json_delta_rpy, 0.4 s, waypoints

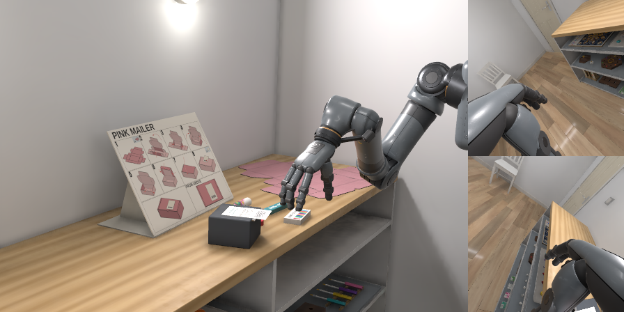R 593 -221 1003, 0 -1 -100, 100 0 0, 96, tips 17 -13 122, 29 106 123, 6 106 125, -18 107 121. L 596 223 1007, 0 0 -100, -100 0 0, 96, tips 17 13 122, 29 -106 123, 6 -107 125, -18 -107 121. Base. Camera 1627 654 1406, -65 -73 -22, -75 66 2

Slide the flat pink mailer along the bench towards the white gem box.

{"right": {"position": {"x": 1.0, "y": -1.3, "z": -0.5}, "rotation": {"roll": 0.0, "pitch": 0.0, "yaw": -0.5}, "thumb": {"thumb_x": 0.1, "thumb_y": -0.1, "thumb_z": 0.0}, "index": {"index_x": -0.3, "index_y": 0.2, "index_z": -0.1}, "middle": {"middle_x": 0.0, "middle_y": -0.1, "middle_z": -0.1}, "ring": {"ring_x": -0.3, "ring_y": -0.1, "ring_z": 0.1}}, "left": {"position": {"x": 0.5, "y": -1.1, "z": -0.9}, "rotation": {"roll": 0.0, "pitch": 0.1, "yaw": 0.0}, "thumb": {"thumb_x": -0.1, "thumb_y": -0.1, "thumb_z": 0.0}, "index": {"index_x": 0.0, "index_y": 0.1, "index_z": 0.0}, "middle": {"middle_x": 0.0, "middle_y": 0.1, "middle_z": 0.0}, "ring": {"ring_x": 0.0, "ring_y": -0.1, "ring_z": 0.0}}, "base": {"forward": 0.0, "left": 0.0, "turn_left": -9.9}}
